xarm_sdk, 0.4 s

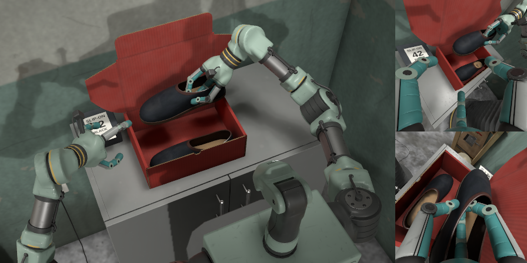R 597 -45 205, 0 74 -68, 100 6 7, 2, tips 0 -12 145, 4 6 142, -6 4 142. L 511 216 262, 53 -68 -50, -20 -67 71, 100, tips 0 58 147, 50 -29 147, -50 -29 147. Base. Camera -324 308 1302, 57 -23 -79, -40 -92 -2
right.set_servo_cartesian([596.9, -44.9, 205.0, 174.5, -47.2, 97.4])
right.set_gripper_position(11)
right.move_thumb(0.0, -12.4, 144.8)
right.move_index(3.8, 5.6, 141.9)
right.move_middle(-6.4, 4.0, 142.4)
left.set_servo_cartesian([510.8, 215.8, 262.1, 125.1, -29.7, 18.7])
left.set_gripper_position(598)
left.move_thumb(0.0, 58.1, 146.8)
left.move_index(50.3, -28.8, 147.0)
left.move_middle(-50.3, -28.8, 147.0)
base.move(0.0, 0.0, 0.0)

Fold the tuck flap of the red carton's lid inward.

right.set_servo_cartesian([609.4, -31.3, 159.0, 180.1, -43.0, 95.3])
right.set_gripper_position(80)
right.move_thumb(0.0, 8.3, 131.9)
right.move_index(-14.6, -8.2, 125.8)
right.move_middle(15.1, -8.6, 125.2)
left.set_servo_cartesian([541.4, 208.9, 284.6, 121.9, -17.4, 25.0])
left.set_gripper_position(601)
left.move_thumb(0.0, 57.5, 146.9)
left.move_index(50.6, -29.0, 147.0)
left.move_middle(-50.6, -29.0, 147.0)
base.move(0.1, 0.0, 0.0)
